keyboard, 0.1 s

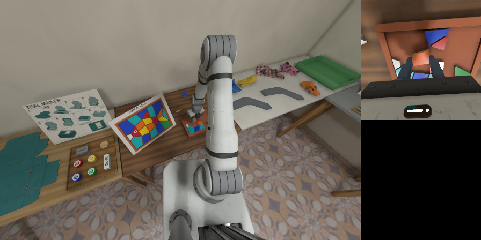R 108 767 523, 0 100 0, 92 0 39, 38. Base. Camera 820, 0 83 56, 100 0 0

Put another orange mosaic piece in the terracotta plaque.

> f2 x4
